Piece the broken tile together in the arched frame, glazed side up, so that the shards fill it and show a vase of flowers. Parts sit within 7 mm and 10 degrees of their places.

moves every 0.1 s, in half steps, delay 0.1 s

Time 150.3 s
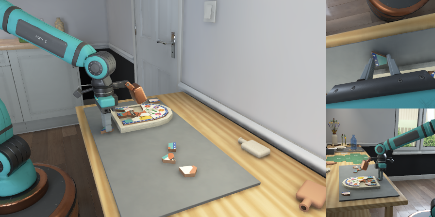C522 R451602451500600500456500590035

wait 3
R498488500
R498476500
R498462506500508500500
R499452512500518500500
R503452524500534500500
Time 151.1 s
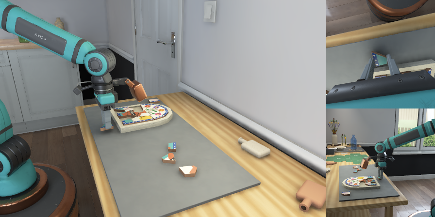C522 R451598452500600500457500590035

R505456534500550500500
R508468548500570500500
R511476558500584500500
R511486564500592500500
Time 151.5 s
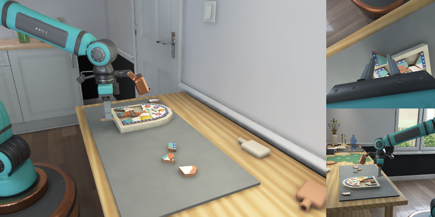C522 R452592458500600500487500599035

R511494566500596500500
R511498566502598500500
R511498566502598500500
R511498566502598500500
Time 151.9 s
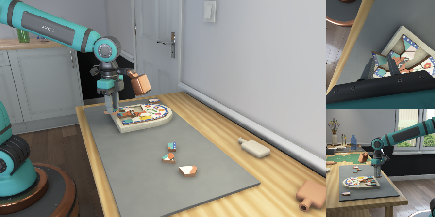C522 R454591468500600500541500591035

R511500566500596500500
R511506558500586500500
R508512550500572500500
R505514534500552500500
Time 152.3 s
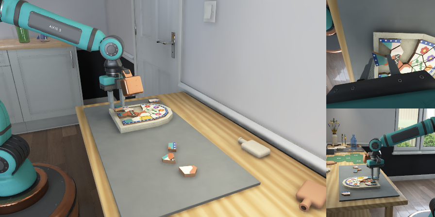C522 R456591479500600500582500558035

R501512522500534500500
R501508512500518500500
hold
R498500502500504500500
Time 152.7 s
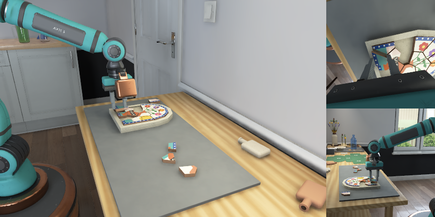C522 R457594483500600500591500541035

hold
hold
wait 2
R498500500
R498504500
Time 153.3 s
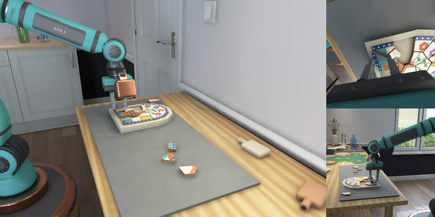C522 R457594483500600500592500539035

R498508500
R498510498
R498510498
R498510498
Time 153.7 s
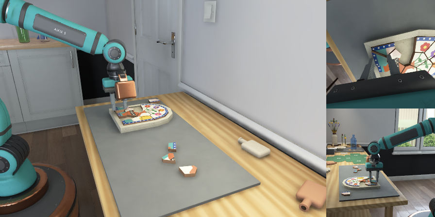C522 R457596483500600500592500540035

hold
hold
hold
hold
R498498500500500500510
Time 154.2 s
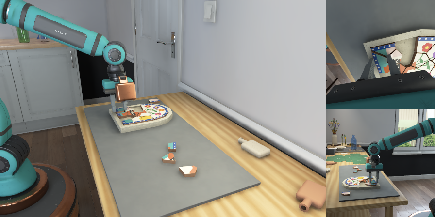C522 R457597483500600500592500540035

R498498500502500500505
hold
hold
R498494500
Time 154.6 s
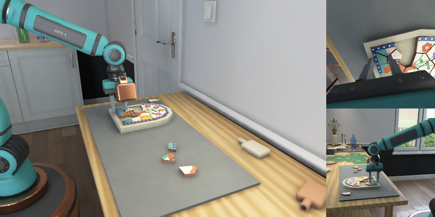C522 R457597483500600501592500540040

R498488500
R502480506
R511472516
R528470535500502498500
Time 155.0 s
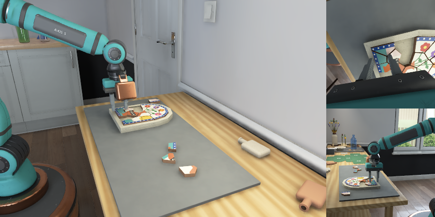C522 R457595483500600501592500540040

R546472556500504498500
R566478581500506500519
R585482606500506500500
R597490624500508500500
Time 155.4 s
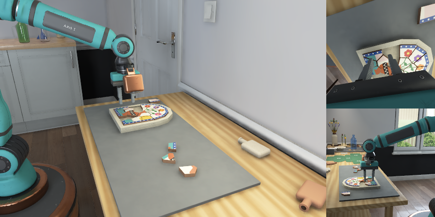C522 R466591493500600500593500537052

R606498632500508500500
R600508626500508500500
R587516608502506500500
R566520583
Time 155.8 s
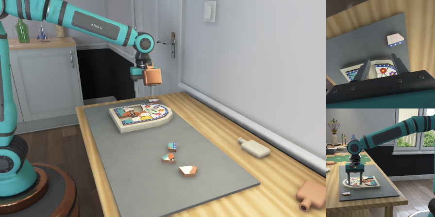C522 R483591514500600499594501533059

R545522558502504498500
R526518535
R513510517
hold
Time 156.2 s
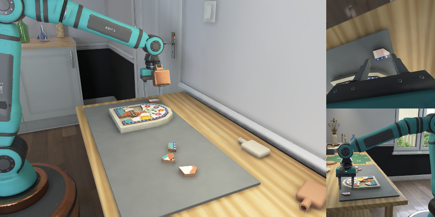C522 R491595524500600500595500531059

R500500502
R498498500
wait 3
R498510500
R498522500
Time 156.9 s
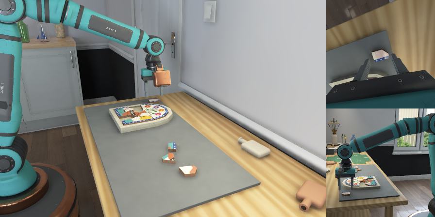C522 R491596524500600500595500531059

R498530500
R498526500
R498518500
R498512500
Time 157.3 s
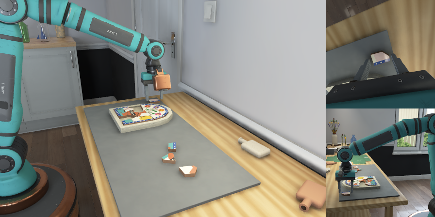C522 R491600524500600500595500531059

hold
R498502500500500500486
hold
hold
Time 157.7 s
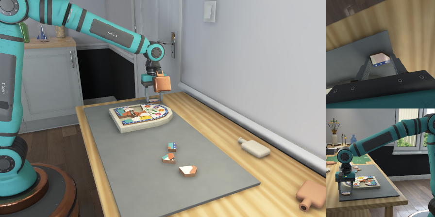C522 R491602524500600500595500531050

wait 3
R498496500
R498486500
R496474500500498500500
R496460496500492500500
R494450492500482500500
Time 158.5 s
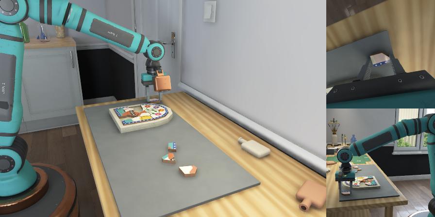C522 R491600524500600500595500531050

R489450488500466500500
R485454483500448500500
R481466477500428500500
R479476471500414500500
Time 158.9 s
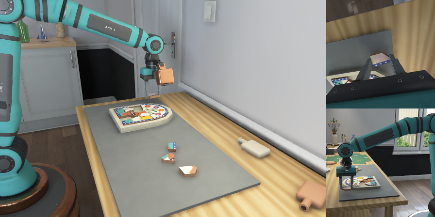C522 R490593522500600500588500547050

R477486469500406498500
R477492467500402498500
R476496465500400498500
R476498465500400500500
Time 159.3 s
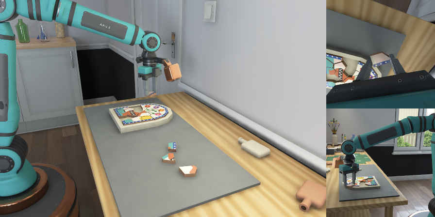C522 R487590518500600500554500584050

R477498467500400500500
R475496467500400500500
R475496467500400500500
R474498465500400500500
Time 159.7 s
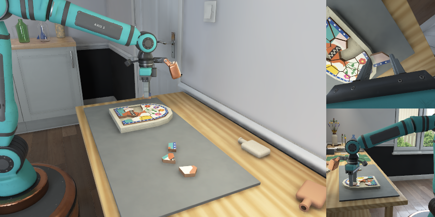C522 R483590512500600500498500600050

R476498465500400500500
R477496467500400500500
R477496467500400500500
R477498467500400500500
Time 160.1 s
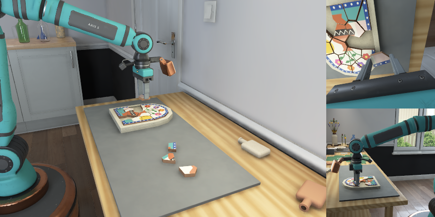C522 R479590506500600500444500583050

R477498467500400500500
R477496467500400500500
R475498467500400500500
R477502467500402500500
